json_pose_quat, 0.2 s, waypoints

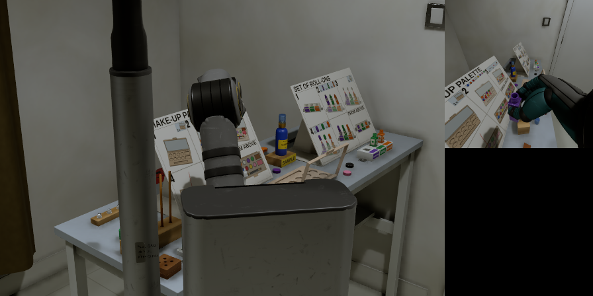R 658 -67 286, 59 35 -72, 51 -86 0, 16, tips 12 24 104, 17 53 105, 4 53 105. Base. Camera -769 150 739, 93 -14 -34, -15 -99 0
{"arm": {"position": [0.658, -0.067, 0.286], "rotation": [0.099, -0.895, -0.245, -0.359], "gripper": 0.016, "thumb": [0.012, 0.024, 0.104], "index": [0.017, 0.053, 0.105], "middle": [0.004, 0.053, 0.105]}, "base": [0.000, 0.000, 0.000]}

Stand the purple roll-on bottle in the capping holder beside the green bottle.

{"arm": {"gripper": 0.001, "thumb": [0.013, 0.040, 0.099], "index": [0.017, 0.042, 0.102], "middle": [0.004, 0.049, 0.103]}, "base": [0.000, -0.002, 0.003]}
